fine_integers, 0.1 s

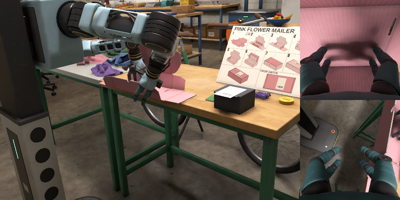R 332 -178 863, 4 57 -82, 90 34 27, 46, tips 18 -31 131, 19 31 131, -19 31 131, -19 -31 131. L 512 39 837, 11 0 -99, 0 100 0, 107, tips 19 62 131, 19 -61 130, -19 -59 131, -19 59 131. Base. Camera -448 -1066 1282, 64 69 -35, 71 -70 -7
33166,-17768,86313,-14840,-23212,-7509,4575,1842,-3114,13139,1857,3082,13135,-1857,3125,13118,-1857,-3123,13124,51228,3854,83673,35,30328,27,10683,1878,6182,13073,1857,-6121,13031,-1857,-5921,13136,-1857,5922,13123,0,0,0

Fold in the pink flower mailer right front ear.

33364,-20700,85269,-17357,-18058,-7275,4459,1842,-3022,13139,1857,3004,13135,-1857,3025,13118,-1857,-3053,13116,51357,3998,82681,-111,30251,7,9161,1830,5870,13171,1857,-5918,13139,-1857,-5845,13128,-1857,5858,13118,2,3,1
